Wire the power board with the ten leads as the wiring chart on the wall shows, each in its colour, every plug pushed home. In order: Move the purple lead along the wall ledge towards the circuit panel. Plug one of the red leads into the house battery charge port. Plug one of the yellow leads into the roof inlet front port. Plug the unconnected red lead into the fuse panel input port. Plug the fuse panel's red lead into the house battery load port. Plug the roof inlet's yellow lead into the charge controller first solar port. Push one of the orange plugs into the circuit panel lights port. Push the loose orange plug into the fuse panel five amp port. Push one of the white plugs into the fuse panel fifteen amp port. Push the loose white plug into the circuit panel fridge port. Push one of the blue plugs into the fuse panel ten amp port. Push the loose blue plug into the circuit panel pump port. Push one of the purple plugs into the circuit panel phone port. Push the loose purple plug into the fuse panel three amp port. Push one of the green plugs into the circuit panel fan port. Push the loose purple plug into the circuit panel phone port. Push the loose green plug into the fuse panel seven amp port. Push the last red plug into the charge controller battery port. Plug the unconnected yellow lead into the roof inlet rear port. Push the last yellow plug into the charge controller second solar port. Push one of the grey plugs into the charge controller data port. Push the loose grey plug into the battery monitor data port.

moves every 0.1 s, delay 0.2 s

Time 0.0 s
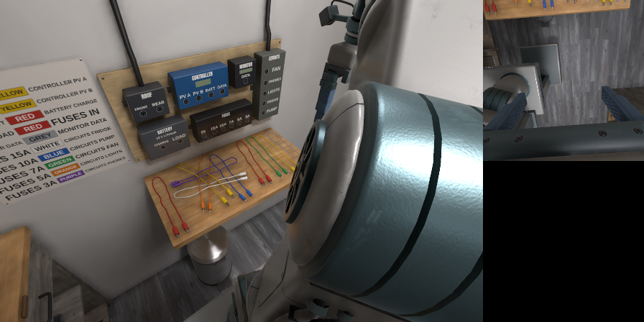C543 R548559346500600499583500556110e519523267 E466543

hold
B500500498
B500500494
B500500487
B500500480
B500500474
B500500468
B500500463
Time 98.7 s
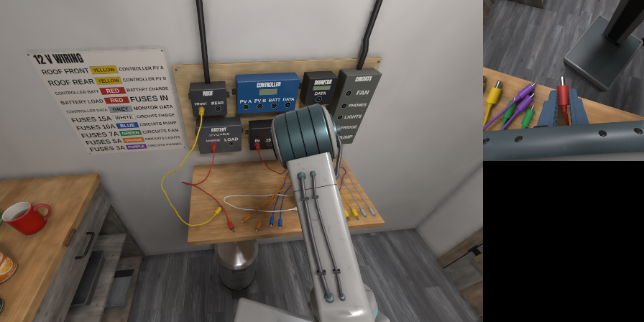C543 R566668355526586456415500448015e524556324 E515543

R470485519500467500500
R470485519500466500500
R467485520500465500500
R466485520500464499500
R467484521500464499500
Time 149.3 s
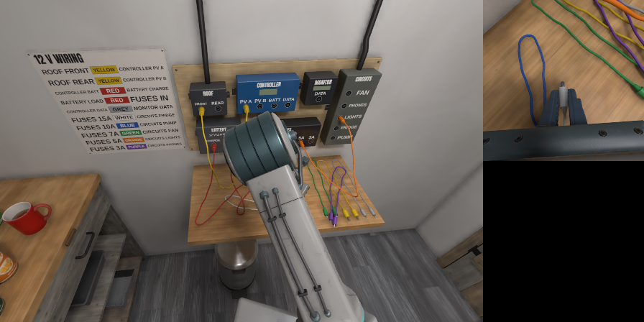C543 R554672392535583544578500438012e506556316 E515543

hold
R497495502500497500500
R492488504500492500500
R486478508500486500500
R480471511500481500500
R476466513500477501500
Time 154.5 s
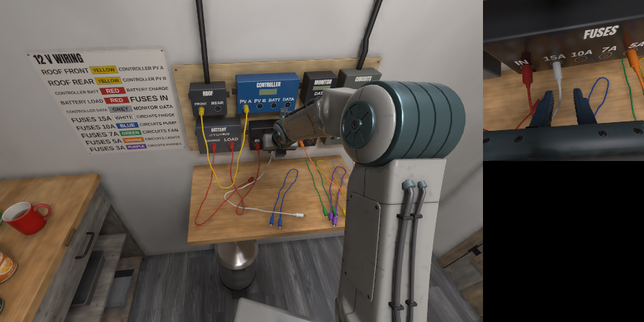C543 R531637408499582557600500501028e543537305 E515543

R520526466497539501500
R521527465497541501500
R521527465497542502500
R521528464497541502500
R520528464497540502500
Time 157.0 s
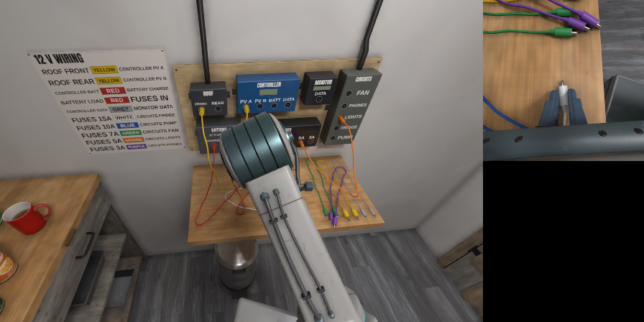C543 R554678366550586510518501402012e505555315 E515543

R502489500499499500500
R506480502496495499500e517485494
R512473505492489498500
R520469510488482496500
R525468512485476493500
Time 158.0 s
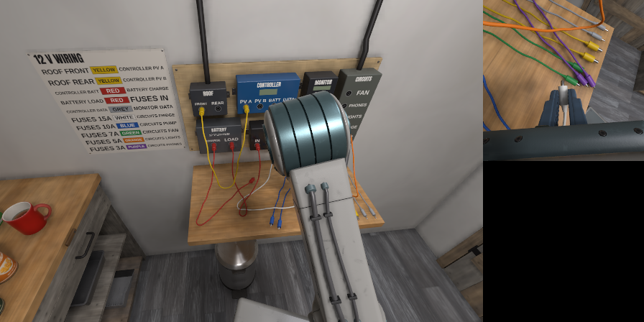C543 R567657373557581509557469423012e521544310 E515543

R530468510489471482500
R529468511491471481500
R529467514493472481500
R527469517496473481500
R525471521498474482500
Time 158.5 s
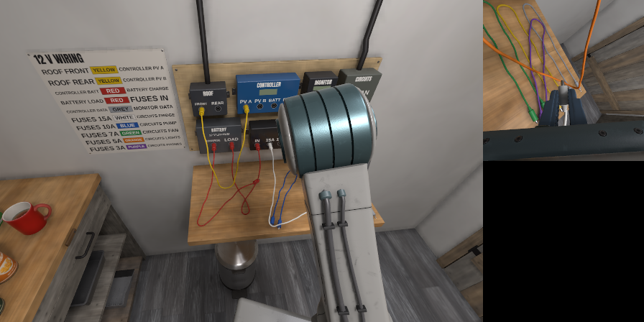C543 R583640379570566527571436470012e523539303 E515543

R520474527499477484500
R516478533500480486500
R510485538500486490500
R502492540501493495500
R497497539501497498500
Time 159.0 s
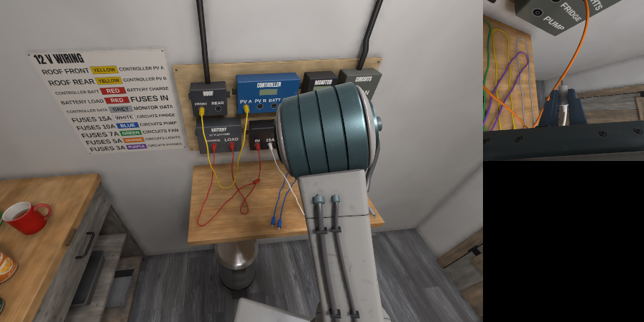C543 R595625392569546556554416503012e523538303 E515543

R496500536
R497503534
R496506533
R496506529e492521519
R497505523
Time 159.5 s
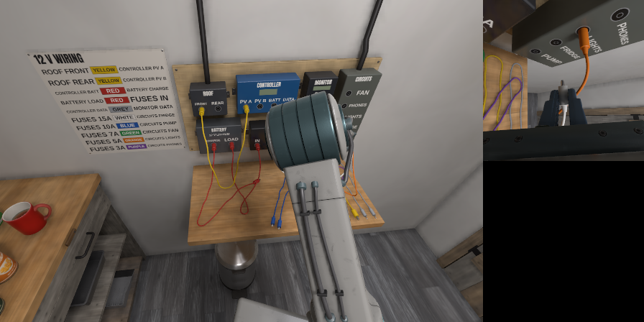C543 R595624411567542561550413506012e521547314 E515543

R498502516
R499501509
R500500504
hold
hold
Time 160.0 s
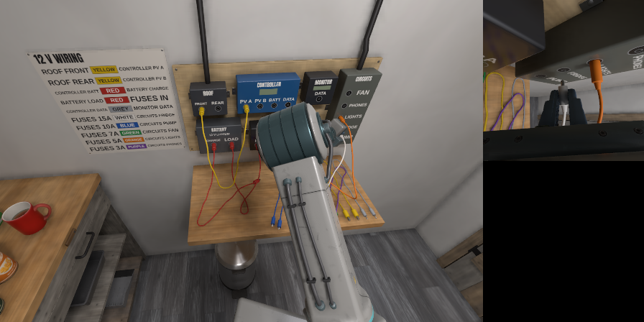C543 R594626422567542561550413506012e519554321 E515543

hold
hold
hold
hold
hold
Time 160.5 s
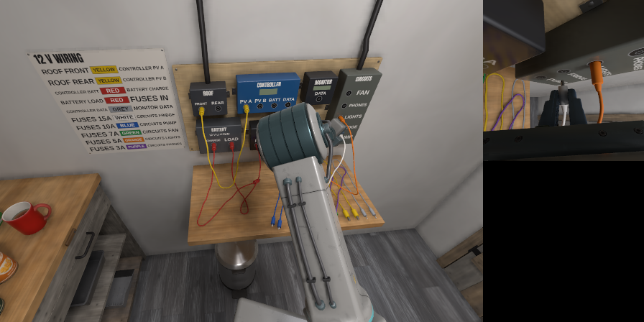C543 R594626423567542561550413506012e519555321 E515543

hold
hold
hold
hold
hold
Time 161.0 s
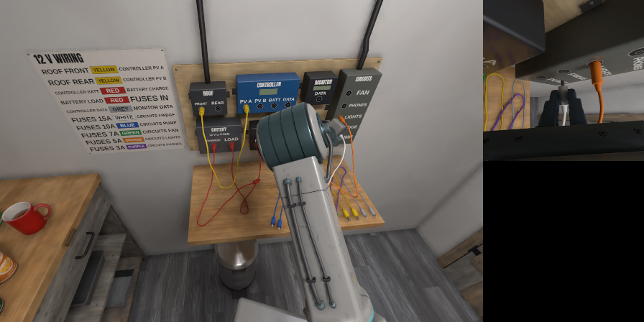C543 R594626423567542561550413505012e519555321 E515543

hold
hold
hold
hold
hold
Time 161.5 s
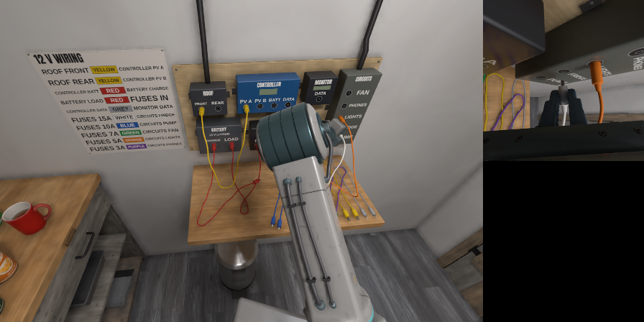C543 R594626423567542561550413505012e519555321 E515543

hold
hold
hold
hold
hold
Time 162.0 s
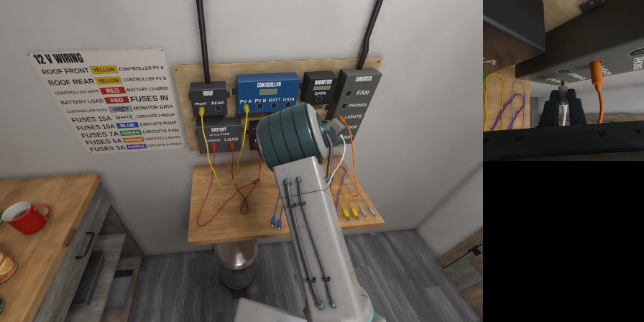C543 R594626423567542561550413505012e519555321 E515543

hold
hold
hold
R501499501499501500500
R501499503498501500500
R502499504498501500500
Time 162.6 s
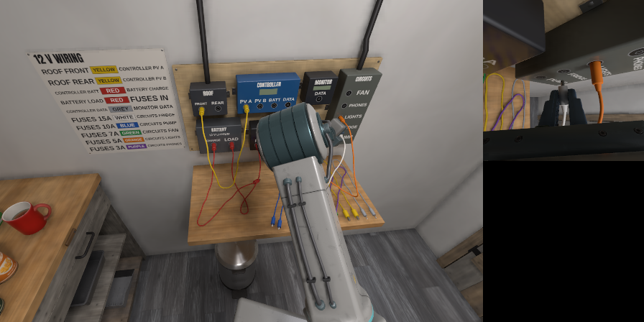C543 R594626423567542561550413505012e519555321 E515543

R502499504499501500500
R501499505
R499500507
R499500507
R499500506
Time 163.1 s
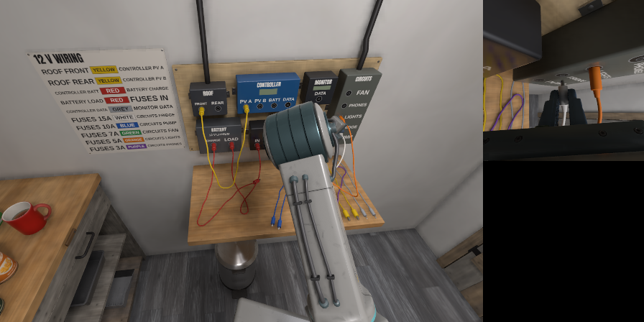C543 R594625425568544559550413507012e522555322 E515543

R499500507
R499500509
R499500509501499500500
R499500510501498500500
R499500510
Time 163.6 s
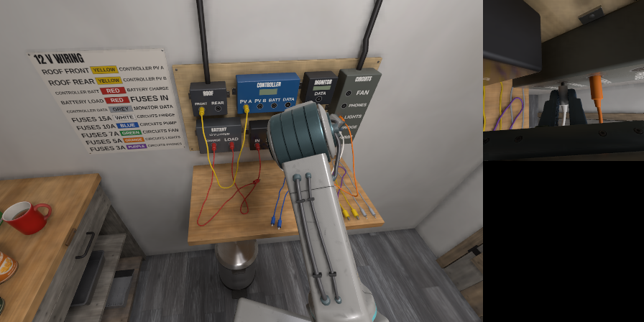C543 R594625428569544558550413507012e524556324 E515543

R499500510502498500500
hold
R499500508501498500500
hold
hold
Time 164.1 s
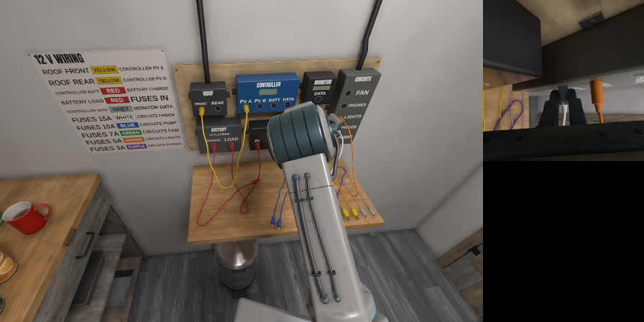C543 R594625429568543559549413506012e524557325 E515543

R499500509
R499500510501497500500
hold
R499500511
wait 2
R499500504501499500500
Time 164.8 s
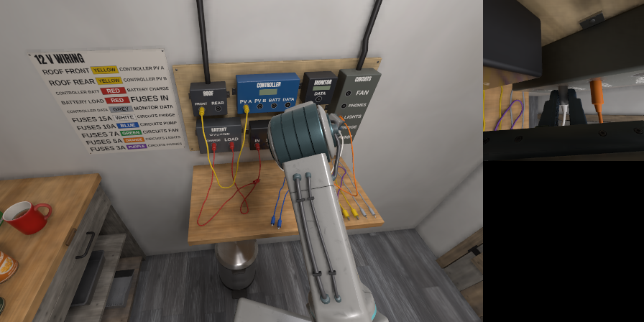C543 R594625430568543559550413507012e524557325 E515543

R500500498500501500500
R500500497
R500500497
hold
hold
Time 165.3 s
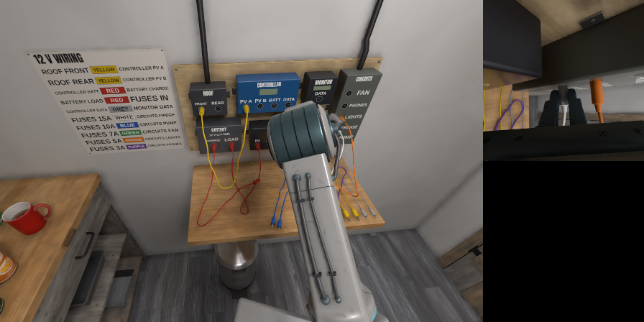C543 R594625428568543559550413506012e523556324 E515543

R499500499499500500512
R500500499
R499499498
R496497494
R492494485
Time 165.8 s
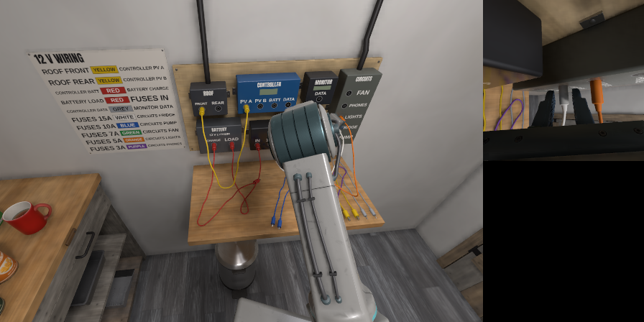C543 R594625428568544558550413507024e524556324 E515543

R490492476501500500504
R491493467
R495495461
R500497455
R503499453499501500500
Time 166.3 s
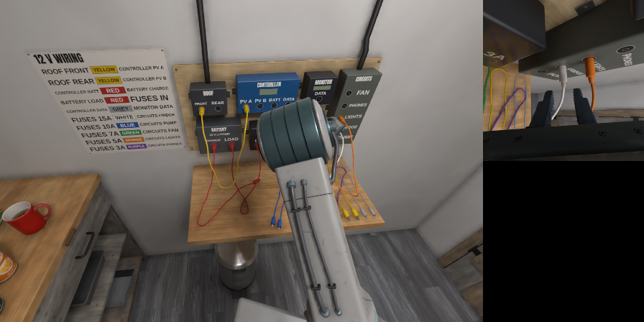C543 R590622416568543559550413506028e519550316 E515543

R503501456499504500500
R502503462498507501500
R498505472497513502500e502493491
R495507481496519503500e504499500
R491510485495523505500
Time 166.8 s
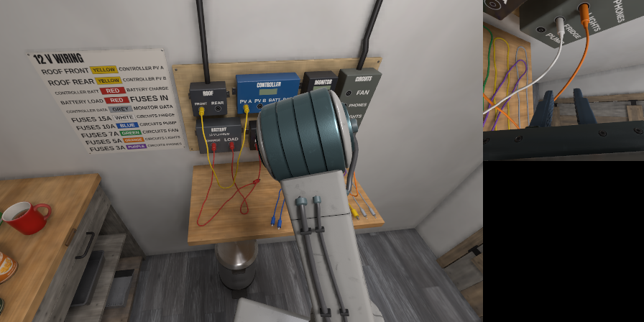C543 R591622394572545553551414504028e517540303 E515543

R488513485494529507500
R485515485494534509500
R483516485494536511500
R482516485495536511500
R482516484497536511500
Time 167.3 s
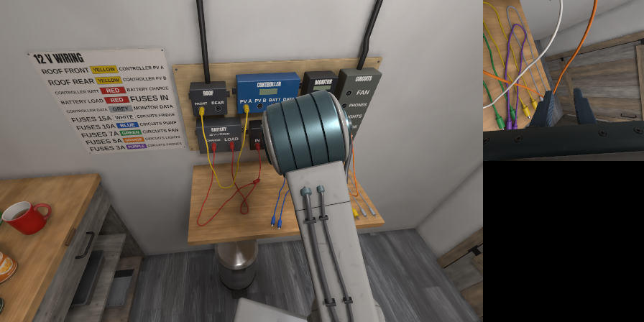C543 R585628386582557509558420484028e519543309 E515543

R482516485499536512500
R483515485500536512500
R484515485502537511500
R482515485504538511500
R481515486505538511500
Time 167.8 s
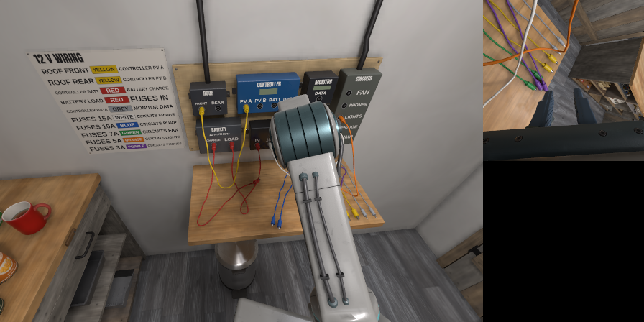C543 R575636377557572459551431449028e524554322 E515543

R481515488506538510500
R481515490507537509500
R481514490508536507500
R482513489509536506500
R482514489510536505500
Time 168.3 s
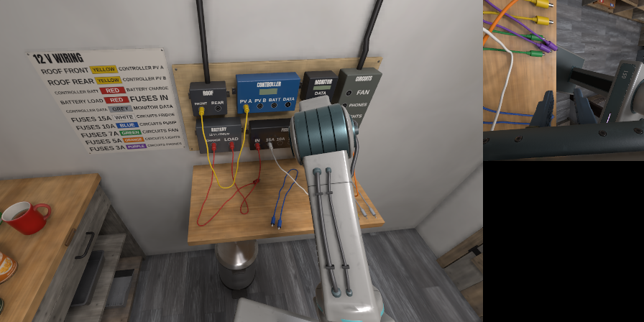C543 R564644370508583445515445418028e533558327 E515543

R481514490511536504500
R481513490511536502500
R481513489511536500500
R481513489511535499500
R481513489511535498500
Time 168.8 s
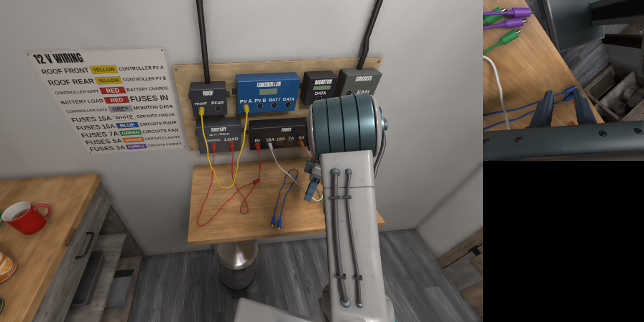C543 R554651365473591469460460417028e537549320 E515543

R482513489510535496500
R481513489509536495500
R480514489509537494500
R480514488509537492500e481487474
R481514487507536491500e477491477
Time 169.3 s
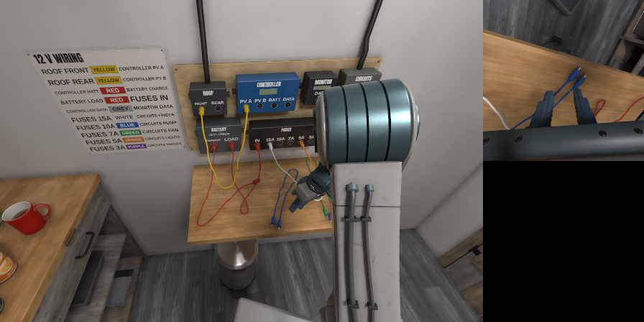C543 R544659359471596507414477455028e534538305 E515543

R482513488505535490500e474496482
R483513489504533490500e464502487
R485511490503528492500e456507489
R489508493502520494500e459510491
R494504497501512496500e469509493
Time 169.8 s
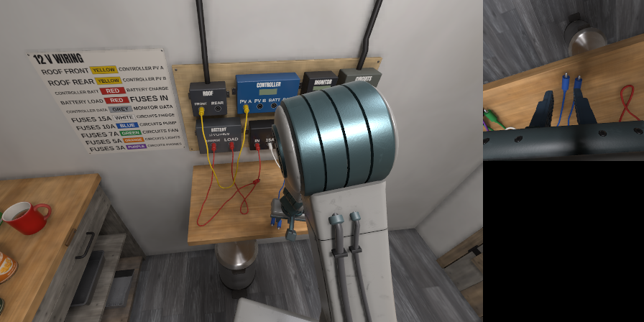C543 R534667352500596528401496516028e520534294 E515543

R498502499500506498500
hold
hold
R502502504500498500493
R504505509501496500500
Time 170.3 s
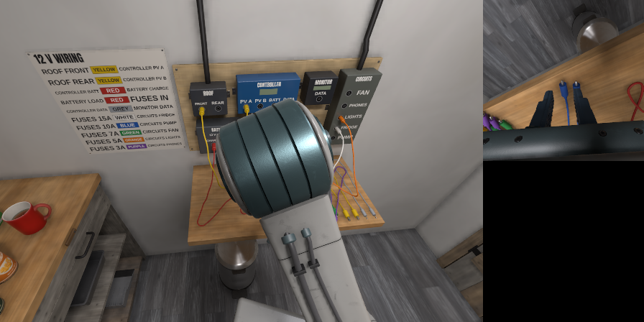C543 R532668351509596528405500532028e507538291 E515543

R507510513501495500500
R507514514501496500500
R505516509500497500500e539502526
R502515502e548501524
R501512500e543502519
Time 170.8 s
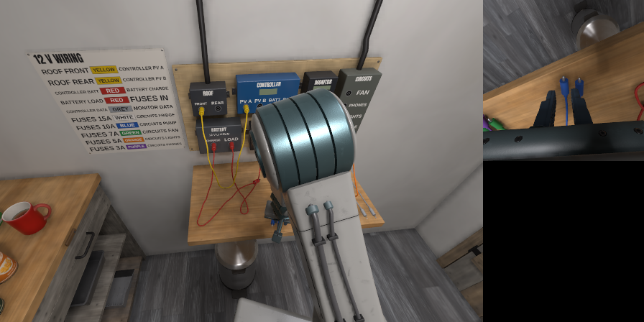C543 R534673356508595530403500525021e515539299 E515543

R500509501
R499506501
R499503500501500500491
hold
R500500500500500500497
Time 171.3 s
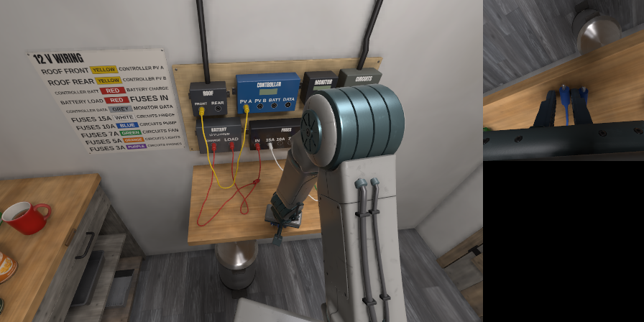C543 R534679357508595530403500524020e532540309 E515543

R501497501500497500500
R502493502500494500500
R506489504499487500496
R507488507498479500509
R510490509496469500500
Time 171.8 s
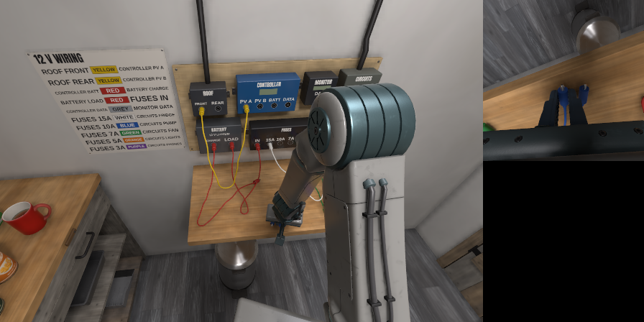C543 R535677357506595530402500518013e534539308 E515543

R514493511495461500500
R515497511494458499500
R515500510494457497500
R514501510494456496500
R515501511495455495500
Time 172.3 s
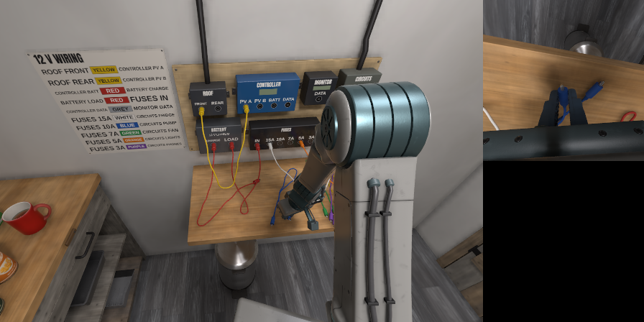C543 R541673362490597520411500454013e538539308 E515543

R516500513496454494500
R515500513496453493500
R514500512498454492500e507509511
R513501512499456492500
R514501511501459491500
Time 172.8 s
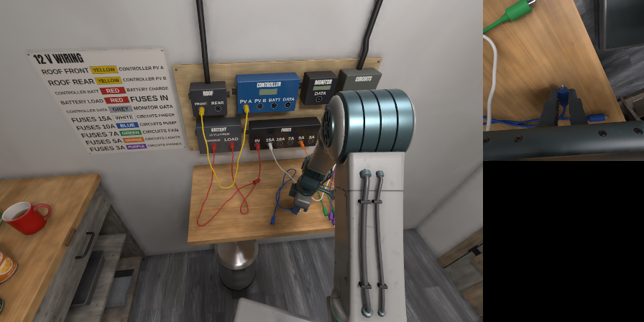C543 R549673368491600502477500403013e542544315 E515543

R513503511503461488500
R513506510506470480500
R513509509510481473500e446508502
R509509507512491472500e428515500
R507508505513497474500e415526498
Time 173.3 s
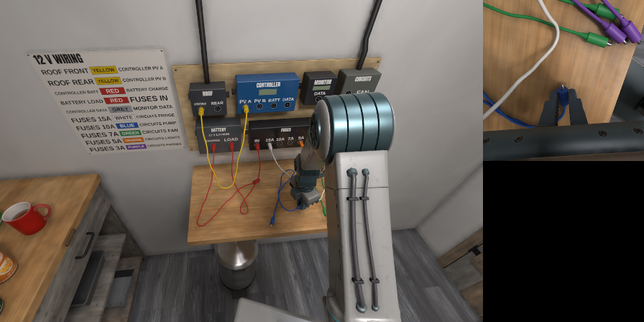C543 R557676374516598508543500410013e538547318 E515543

R505505503512500479500e422530495
R502501502509500486510e442526493
R501500501505500493504
hold
hold
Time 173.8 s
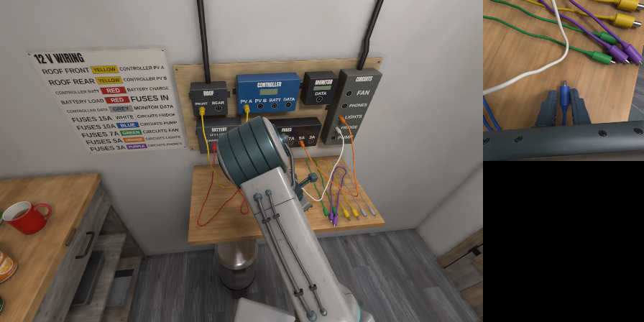C543 R560678377548583526549499413023e504558317 E515543

R501500500500501500491
R501498500500501500491
R501496501500500500494
R502491501500500500494
R504486502500500500494
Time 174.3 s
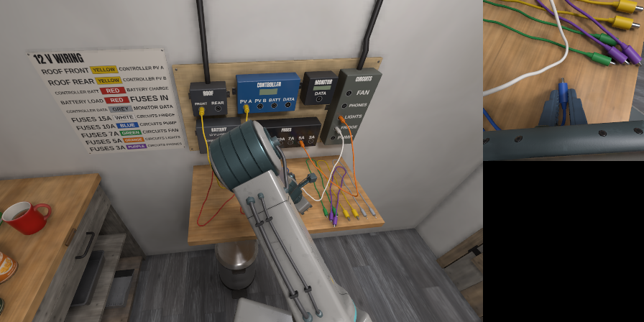C543 R560678377550583527548500412012e501560316 E515543

R504486502
R503489501
R502493500
hold
hold
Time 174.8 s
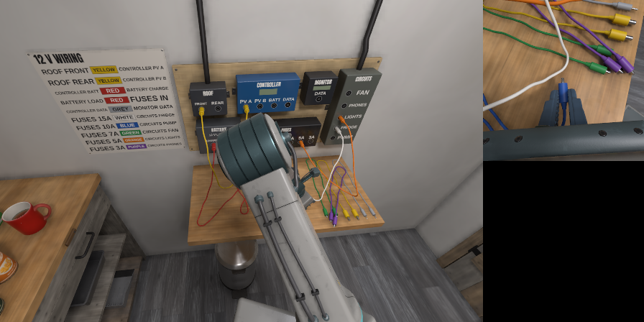C543 R562672377550583527548500412012e504555314 E515543

hold
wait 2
R500496500
R499490500500498500500
R497481499500493500500
R494474498500486500500
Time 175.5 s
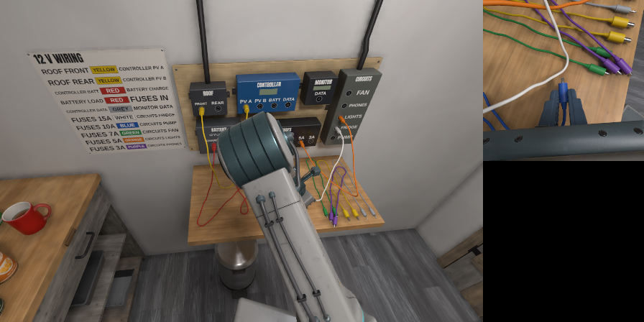C543 R562670377550583527548500412012e504554313 E515543

R489467501500478501500
R485463505500471501500
R482461512499467501500
R480461518499465500500
R483464523500469500500
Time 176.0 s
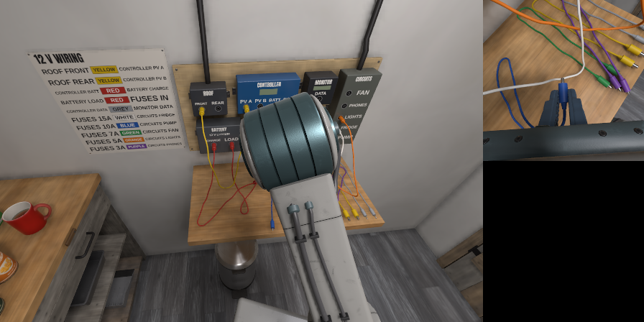C543 R556654379535583543577500436012e512541301 E515543

R485470524500474501500e551487490
R485473526499477501500e544494496
R484473530499477500500e539499502
R485474534500477500500e536504508
R486482535500480501500e531509516
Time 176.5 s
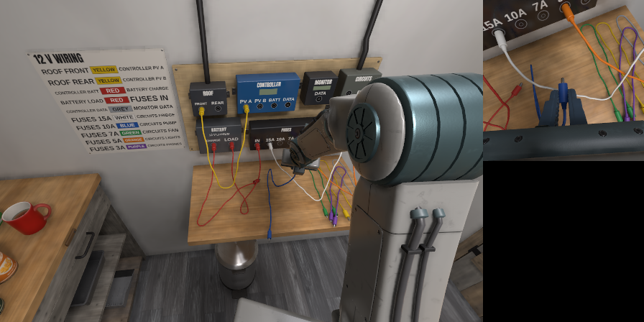C543 R547637391510584553599499483012e539531293 E515543

R488493535500485501500e524513523
R491506534500491501500e513517529
R494516531500496500500e505519530
R497520524e501517526
R498519516e499513519
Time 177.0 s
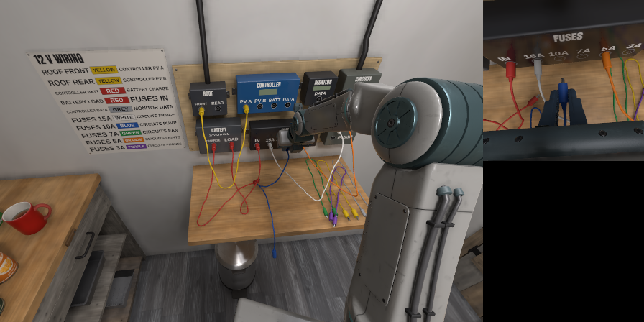C543 R541633410494584553599500511012e553536303 E515543

R499513508e498508511
R500506503e499504505
R500501501e499501501
hold
R500500500
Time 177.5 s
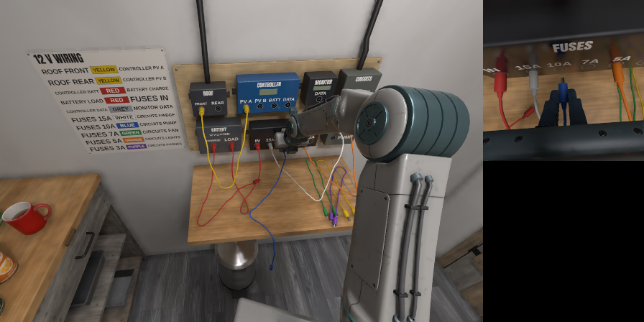C543 R540640416494584554599500511012e553542312 E515543

hold
hold
hold
hold
hold
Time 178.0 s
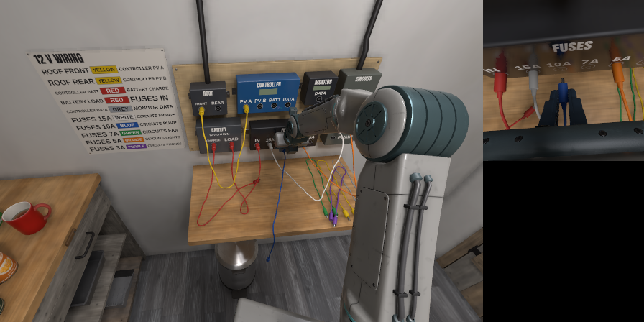C543 R540640416494584554599500511012e553542312 E515543

hold
hold
hold
hold
hold
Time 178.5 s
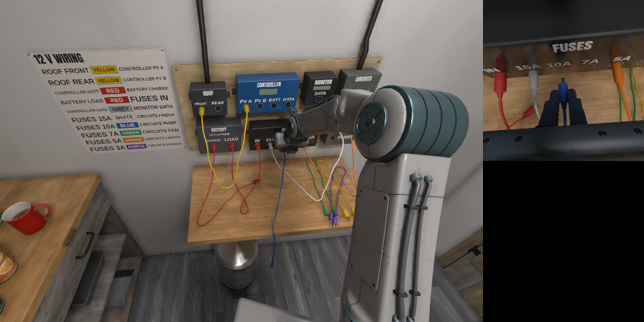C543 R540640416494584554599500511012e553542312 E515543

hold
hold
hold
hold
hold
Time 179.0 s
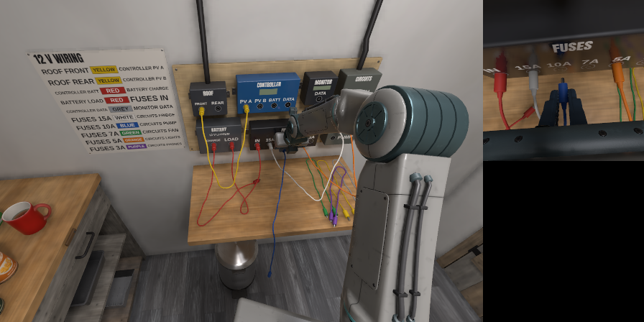C543 R540640416494584554599500511012e553542312 E515543

R499501503500499500500
R498501505
R498501506
R498500506
R499500506
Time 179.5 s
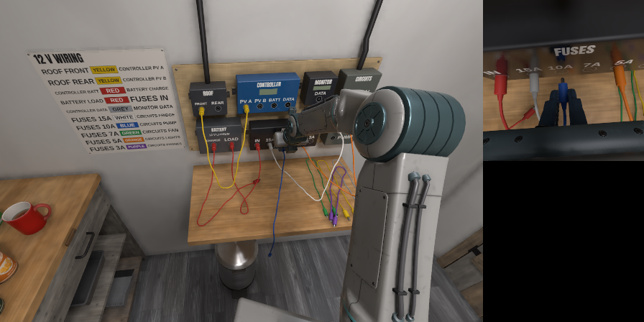C543 R539640417494584553599500512012e553543312 E515543

R500500506
R500500507501500500500
R499500508
R499500508
R499500509502500501500
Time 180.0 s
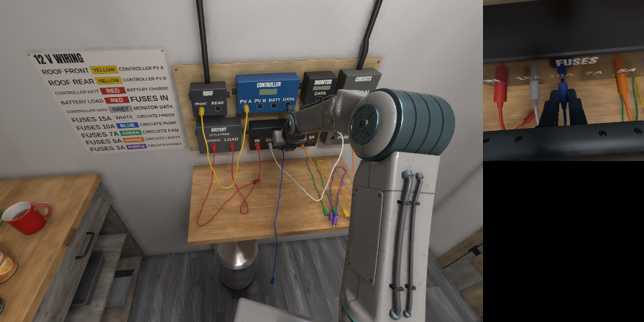C543 R539640420494584554599500512012e553544315 E515543

R499500509503500501500
R499500510
hold
R499500506502500500500
hold
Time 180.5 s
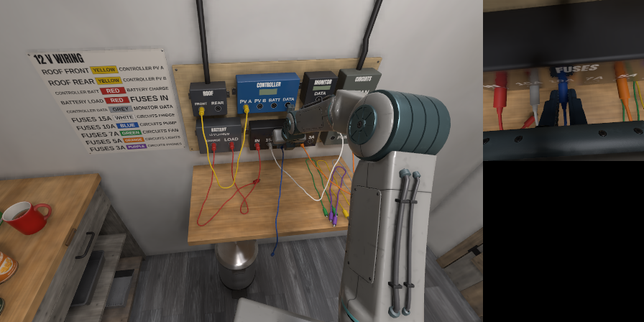C543 R539640422494584554599500512012e553546316 E515543

hold
R500499502500500500500
R500499498499500500500
R500499497
hold
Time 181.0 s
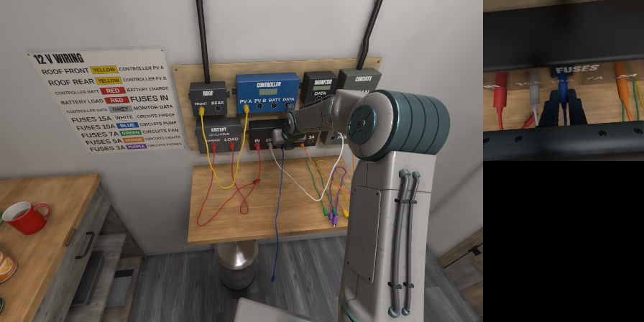C543 R539640422494584554599500511012e553545316 E515543

hold
hold
hold
hold
hold
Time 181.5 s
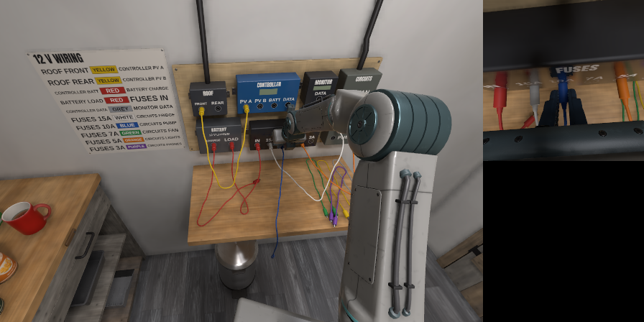C543 R539640421494584554599500511012e553545315 E515543

hold
hold
hold
hold
hold
